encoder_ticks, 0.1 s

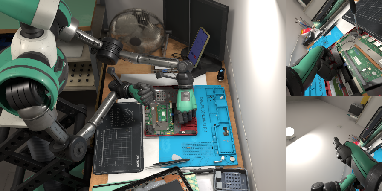R joints 22 3 -61 91 80 97 -3, 472 -20 218, 93 2 37, -4 -99 15, 0, tips 54 100 77, 23 46 56, 5 45 53, -12 42 46, -29 41 43. L joints 53 4 -34 57 60 -81 -68, 555 -10 10, 0 1 -100, 6 100 1, 1, tips 18 -35 106, 18 -59 108, 7 -43 74, -10 -40 65, -21 -39 59. Torso joints 226. Base. Camera 439 -1183 1246, -2 73 -68, 100 -3 -6
2303,2077,1357,3088,2960,3151,2013,0,54,100,77,23,46,56,5,45,53,-12,42,46,-29,41,43,2655,2090,1659,2698,2726,1124,1269,1,18,-35,106,18,-59,108,7,-43,74,-10,-40,65,-21,-39,59,226,0,0,2048

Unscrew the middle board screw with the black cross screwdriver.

2303,2081,1355,3088,2964,3143,2020,0,55,100,77,23,48,55,5,47,52,-13,43,45,-29,42,44,2654,2088,1657,2689,2723,1127,1266,3,18,-35,106,17,-62,111,6,-44,75,-10,-40,66,-21,-38,59,226,0,0,2048
